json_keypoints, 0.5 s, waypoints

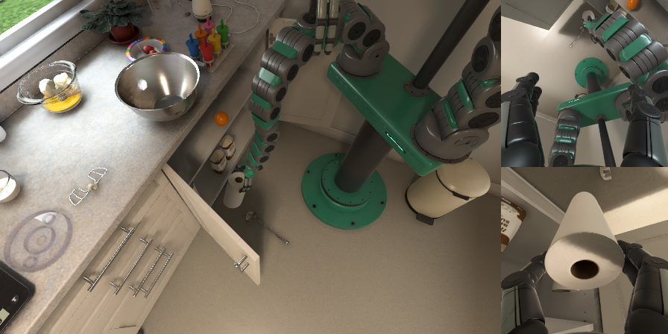R 645 -172 222, 50 -2 -86, 3 100 -1, 89, tips 0 -55 146, 12 51 147, -12 52 147. L 434 -49 1048, 0 0 -100, -40 -92 0, 126, tips 0 75 145, 12 -74 147, -12 -74 147. Camera 804 401 1395, -19 -46 -87, -90 43 -4
{"right": {"points": [584.6, -169.7, 325.8, 643.2, -226.6, 222.4, 646.5, -117.6, 221.8], "thumb": [0.0, -54.8, 145.9], "index": [11.5, 51.1, 146.8], "middle": [-11.5, 51.5, 147.2]}, "left": {"points": [433.6, -48.9, 1167.5, 404.3, -115.8, 1047.5, 463.0, 18.0, 1047.5], "thumb": [0.0, 75.2, 145.4], "index": [11.5, -74.1, 146.5], "middle": [-11.5, -74.1, 146.5]}}

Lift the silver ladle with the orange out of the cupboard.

{"right": {"points": [603.0, -83.8, 273.7, 672.8, -115.4, 169.8, 650.4, -23.1, 170.1], "thumb": [0.0, -38.7, 146.2], "index": [11.5, 37.7, 147.4], "middle": [-11.5, 40.8, 147.4]}, "left": {"points": [433.6, -49.0, 1167.5, 404.3, -115.9, 1047.5, 463.0, 17.9, 1047.5]}}
